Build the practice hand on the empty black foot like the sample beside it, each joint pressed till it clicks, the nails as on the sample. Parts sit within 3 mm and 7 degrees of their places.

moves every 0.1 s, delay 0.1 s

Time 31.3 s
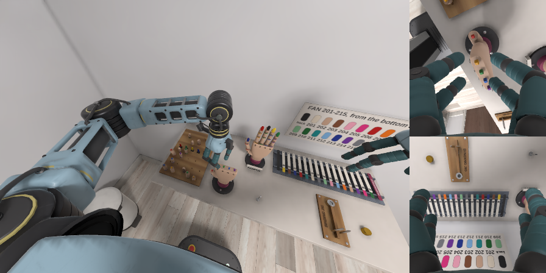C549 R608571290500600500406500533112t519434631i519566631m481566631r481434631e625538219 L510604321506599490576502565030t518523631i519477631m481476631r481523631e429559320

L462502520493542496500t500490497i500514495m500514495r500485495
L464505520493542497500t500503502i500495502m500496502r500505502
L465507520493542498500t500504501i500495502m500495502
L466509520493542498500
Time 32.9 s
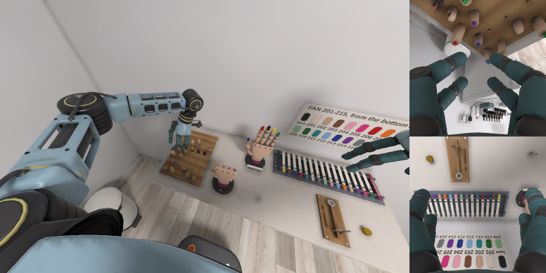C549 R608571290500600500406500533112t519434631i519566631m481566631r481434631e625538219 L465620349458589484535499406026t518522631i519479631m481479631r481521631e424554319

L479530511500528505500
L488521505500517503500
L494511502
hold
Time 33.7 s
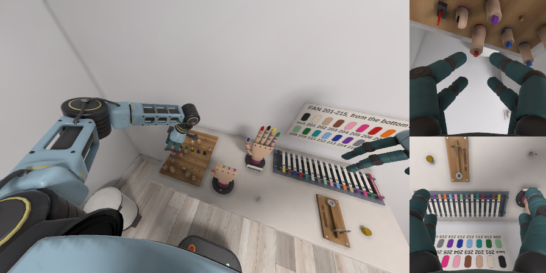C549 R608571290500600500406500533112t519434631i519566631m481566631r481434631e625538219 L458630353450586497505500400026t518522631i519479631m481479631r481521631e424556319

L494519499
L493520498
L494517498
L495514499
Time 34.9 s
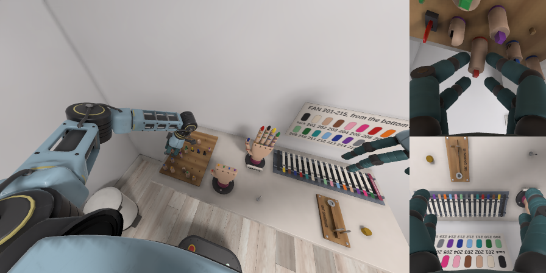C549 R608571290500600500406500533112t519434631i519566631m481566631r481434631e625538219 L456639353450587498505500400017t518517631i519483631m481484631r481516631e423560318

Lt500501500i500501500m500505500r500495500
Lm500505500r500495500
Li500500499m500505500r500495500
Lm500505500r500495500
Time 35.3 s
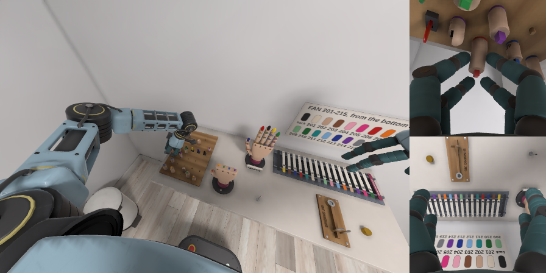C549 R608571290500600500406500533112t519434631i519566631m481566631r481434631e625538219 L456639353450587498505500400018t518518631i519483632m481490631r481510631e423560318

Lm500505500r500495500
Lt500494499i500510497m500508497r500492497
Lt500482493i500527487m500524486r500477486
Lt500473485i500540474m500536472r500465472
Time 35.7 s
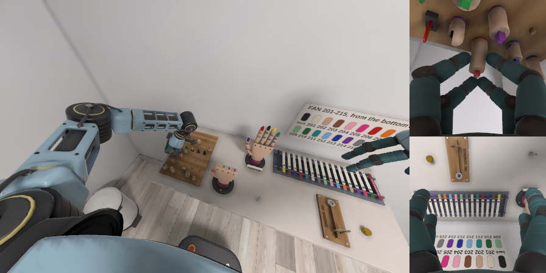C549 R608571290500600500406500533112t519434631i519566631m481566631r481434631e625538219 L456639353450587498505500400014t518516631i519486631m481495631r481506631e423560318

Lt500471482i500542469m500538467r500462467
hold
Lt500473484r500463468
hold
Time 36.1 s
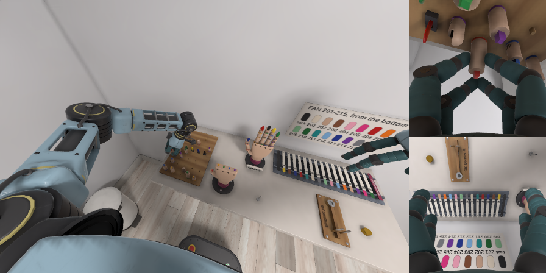C549 R608571290500600500406500533112t519434631i519566631m481566631r481434631e625538219 L456639353450587498505500400012t518514629i519486631m481495630r481505630e423560318

hold
L500491499t500467479i500548457m500543456r500458457
L502481498t500466477i500549454m500544453r500457454
L511467491500501500500
L523458483i500549453r500457453
L537457474500502501500
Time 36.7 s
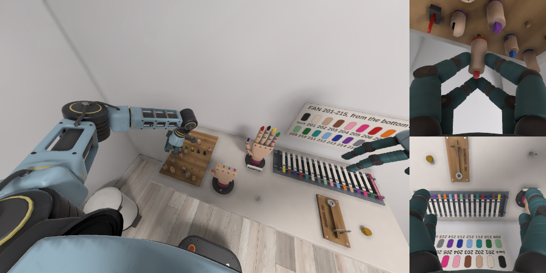C549 R608571290500600500406500533112t519434631i519566631m481566631r481434631e625538219 L458632352450587498504500400011t518514629i519486631m481496630r481504630e422556318

L547462467499503501500e524484509
L553469462499504501500e537476512
Re500500502 L556475460499504501500e546470511
L557480459499504501500e552473509
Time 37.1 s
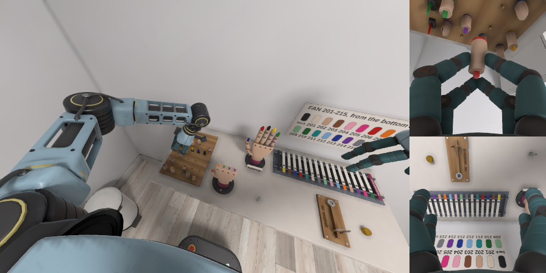C549 R608571290500600500406500533112t519434631i519566631m481566631r481434631e625538219 L473620342450587500500500400011t518514629i519486631m481496630r481504630e432549322

L557483458499503501500e555475505
L557487458499503500500e557480501
L554492460500503500500
L546498467
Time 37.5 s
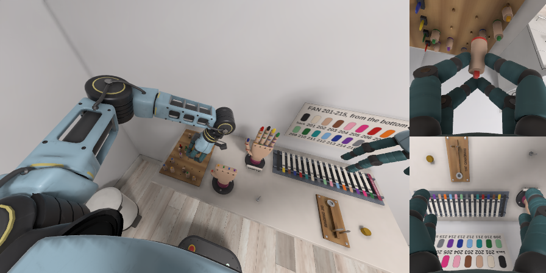C549 R608571290500600500406500533112t519434631i519566631m481566631r481434631e625538219 L492615328449586502496500400011t518514629i519486631m481496630r481504630e450542323

L535504474
L520506484
hold
L502501497
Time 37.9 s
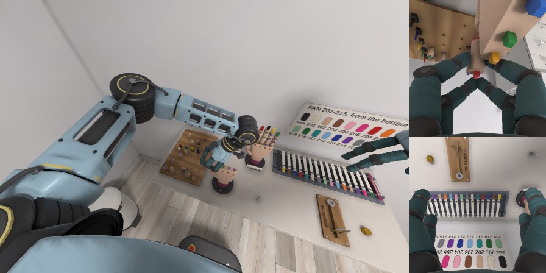C549 R608571290500600500406500533112t519434631i519566631m481566631r481434631e625538219 L503615320449586503495500400011t518514629i519486631m481496630r481504630e459544322

hold
hold
L499500499
L500501499500501503500
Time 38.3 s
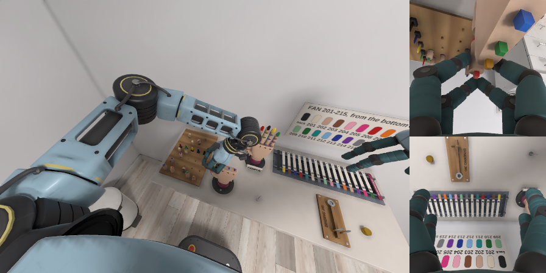C549 R608571290500600500406500533112t519434631i519566631m481566631r481434631e625538219 L504616320449586503495500400011t518514629i519486631m481496630r481504630e459544322

L501503499500502508500e521498495
L501504499500502510500e526495493
L501505499
L500505499
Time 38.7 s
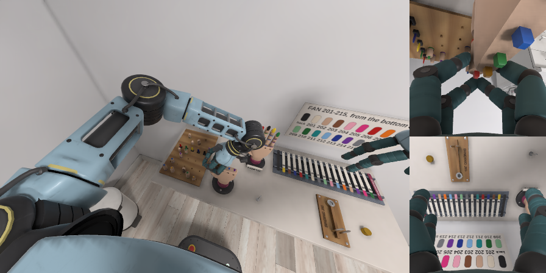C549 R608572290500600500406500533112t519434631i519566631m481566631r481434631e625538219 L504617320441581503493499400011t518514629i519486631m481496630r481504630e466543320

L499506500
L498508500
L498508500t501466478i500549452
L498509499
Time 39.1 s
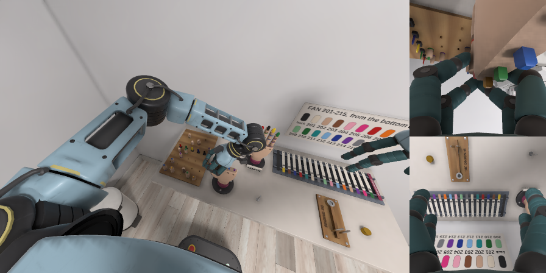C549 R608571290500600500406500533112t519434631i519566631m481566631r481434631e625538219 L505619320441581504493499400011t518514629i519486631m481496630r481504630e467544320

L498511499
L498512500
Lt500466476i500549454
hold
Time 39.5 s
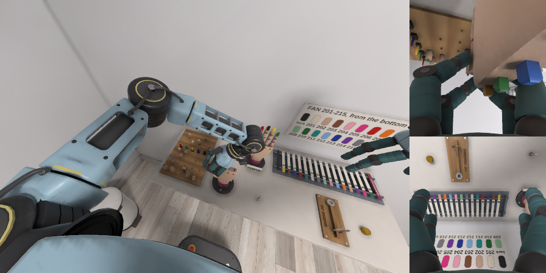C549 R608571291500600500406500533112t519434631i519566631m481566631r481434631e626538220 L505621321442581504493500400011t518513629i519486631m481496630r481504630e467545320

hold
hold
L498504499500500498500
L498502499499500494500
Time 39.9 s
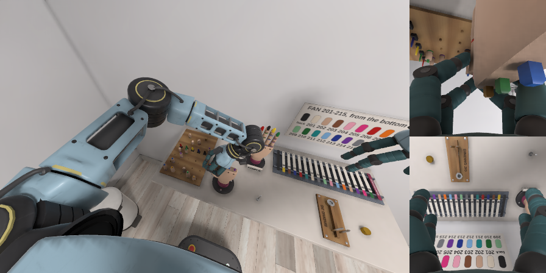C549 R608571291500600500406500533112t519434631i519566631m481566631r481434631e626538220 L504621321443582504493500400011t518513629i519486631m481496630r481504630e467545321

L497501499499500493500
L497500499499500493500t501473484i500542469m500538467r500463468
L498499499t500490496i500517493m500515492r500485492
Lt500501500i500499500m500499500r500501500
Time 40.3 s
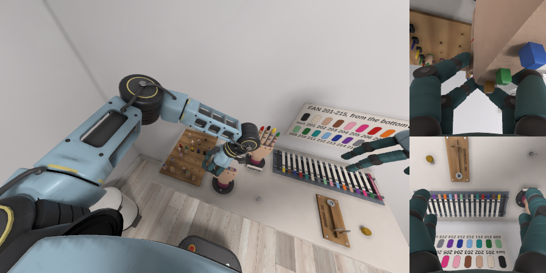C549 R608571290500600500406500533112t519434631i519566631m481566631r481434631e625538219 L504621320448586503493500400012t518514629i519486631m481495630r481505630e462543321

L499500499500500499500t499503500i500497500m500497500r500503500
Lt500504500i500496500m500495500r500505500
Lt500508501i500495499m500488500r500512500
Lm500488500r500512500
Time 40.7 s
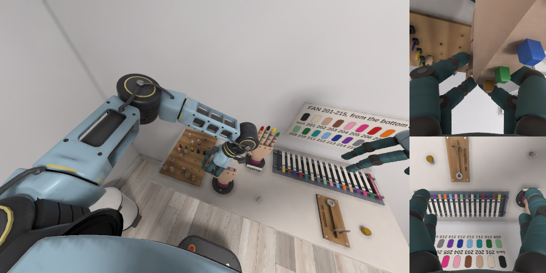C549 R608571290500600500406500533112t519434631i519566631m481566631r481434631e625538219 L504621320449586503493500400022t518519630i519481631m481489631r481511630e461543321

Lt501502501i500498500r500510501
L498498499t501498501
L498493500
L497484501500499499500m500499500
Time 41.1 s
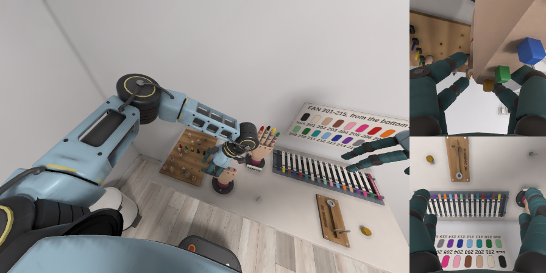C549 R608571290500600500406500533112t519434631i519566631m481566631r481434631e625538219 L504619320449586503493500400025t519520631i519479631m481480631r481520631e461543321

L491471505500493494500
L483461511500485488500i500501500r500499500
L469469521501476483500t500496499i500507498m500506499r500493498
L458485531502469482500t500499500i500501500m500501500r500499500
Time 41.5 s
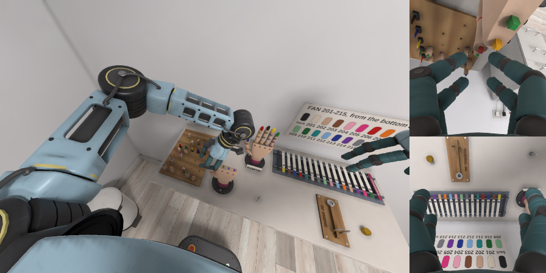C549 R608571290500600500406500533112t519434631i519566631m481566631r481434631e625538219 L499610323459591497507500400023t519519631i519480631m481481631r481519631e448538322

L452505536503464485500
L452518538503462491500i500498501m500498501
L455527537500461499500e468514495
L459532536496462506500
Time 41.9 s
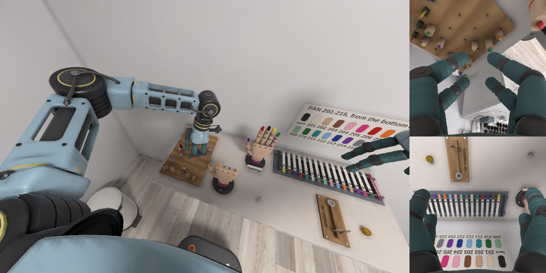C549 R608571290500600500406500533112t519434631i519566631m481566631r481434631e626538219 L485614336475596485547499412022t519519631i519481631m481481631r481519631e429540320

L462535535492465511500
L465535533489469513500
L470533527490476512500
L477528519492483509500
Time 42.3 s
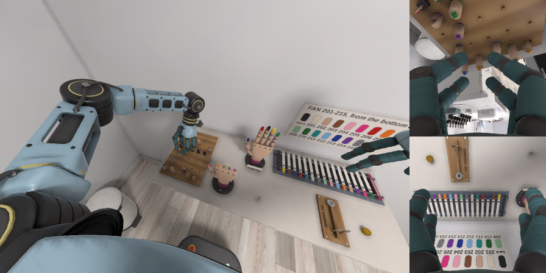C549 R608571290500600500406500533112t519434631i519566631m481566631r481434631e625538219 L472626347472589463579499438022t519519631i519480631m481480631r481519631e431548321

L486519510495491505500
hold
L498503500
hold
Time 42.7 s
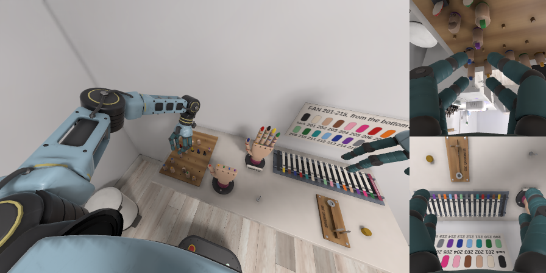C549 R608571290500600500406500533112t519434631i519566631m481566631r481434631e625538219 L469630349472586458582499443022t519519631i519480631m481480631r481519631e435552322

hold
L499507498501500500500
L498513497
L497519495501500501500
L496520495
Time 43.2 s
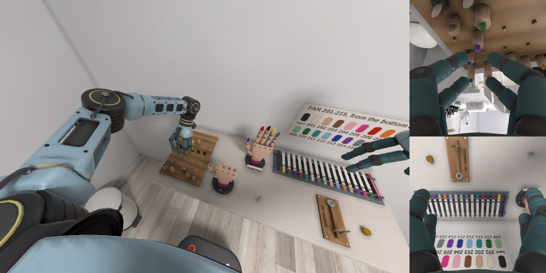C549 R608571290500600500406500533112t519434631i519566631m481566631r481434631e625538219 L469633349471587459582500443022t519519631i519480631m481480631r481519631e435554322

L496518495
L497513496
L498508496
hold
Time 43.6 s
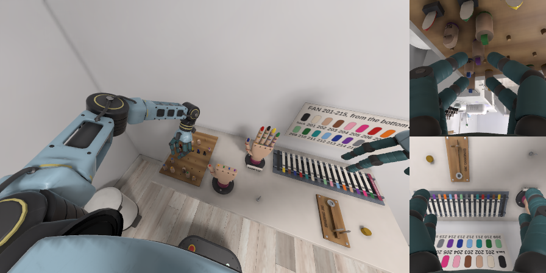C549 R608571290500600500406500533112t519434631i519566631m481566631r481434631e625538219 L468638347471586459582501443022t519519631i519480631m481480631r481519631e435556322

L499501499
Lt500495500i500505500m500505500r500495500
hold
Lt500495500i500505500m500505500r500495500
